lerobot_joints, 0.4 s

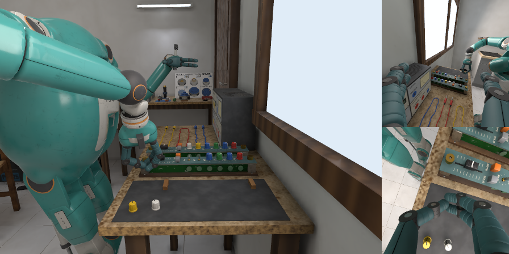R joints 42 88 -56 132 -89 54 -152, 291 -238 62, -1 39 -92, 93 33 13, 0, tips 0 -3 138, 12 6 142, -12 7 142. L joints 19 38 37 111 -60 91 -128, 368 293 340, 29 -96 -7, -96 -29 4, 126, tips 0 75 145, 12 -74 147, -12 -74 147. Torso joints 485. Base. Camera 425 -809 314, -1 97 -25, 100 1 -2
{"right_j1.pos": 41.9, "right_j2.pos": 88.0, "right_j3.pos": -55.6, "right_j4.pos": 131.6, "right_j5.pos": -88.8, "right_j6.pos": 54.1, "right_j7.pos": -151.9, "right_grip.pos": 0, "right_thumb_x.pos": 0.0, "right_thumb_y.pos": -2.6, "right_thumb_z.pos": 137.7, "right_index_x.pos": 11.5, "right_index_y.pos": 6.4, "right_index_z.pos": 142.0, "right_middle_x.pos": -11.5, "right_middle_y.pos": 7.3, "right_middle_z.pos": 142.0, "left_j1.pos": 19.2, "left_j2.pos": 38.3, "left_j3.pos": 37.1, "left_j4.pos": 111.0, "left_j5.pos": -59.7, "left_j6.pos": 91.3, "left_j7.pos": -127.9, "left_grip.pos": 100, "left_thumb_x.pos": 0.0, "left_thumb_y.pos": 75.2, "left_thumb_z.pos": 145.4, "left_index_x.pos": 11.5, "left_index_y.pos": -74.1, "left_index_z.pos": 146.5, "left_middle_x.pos": -11.5, "left_middle_y.pos": -74.1, "left_middle_z.pos": 146.5, "t1.pos": 485.3, "forward.pos": 0.0, "left.pos": 0.0, "turn_left.pos": 0.0}

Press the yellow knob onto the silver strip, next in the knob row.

{"right_j1.pos": 43.5, "right_j2.pos": 93.7, "right_j3.pos": -56.9, "right_j4.pos": 133.9, "right_j5.pos": -99.5, "right_j6.pos": 66.4, "right_j7.pos": -143.6, "right_grip.pos": 16, "right_thumb_x.pos": 0.0, "right_thumb_y.pos": -19.7, "right_thumb_z.pos": 145.0, "right_index_x.pos": 11.5, "right_index_y.pos": 18.1, "right_index_z.pos": 146.6, "right_middle_x.pos": -11.5, "right_middle_y.pos": 18.2, "right_middle_z.pos": 146.3, "left_j1.pos": 19.1, "left_j2.pos": 38.2, "left_j3.pos": 37.0, "left_j4.pos": 110.9, "left_j5.pos": -59.8, "left_j6.pos": 91.4, "left_j7.pos": -128.1, "left_grip.pos": 100, "left_thumb_x.pos": 0.0, "left_thumb_y.pos": 75.2, "left_thumb_z.pos": 145.4, "left_index_x.pos": 11.5, "left_index_y.pos": -74.1, "left_index_z.pos": 146.5, "left_middle_x.pos": -11.5, "left_middle_y.pos": -74.1, "left_middle_z.pos": 146.5, "t1.pos": 485.6, "forward.pos": -0.1, "left.pos": 0.1, "turn_left.pos": 0.0}
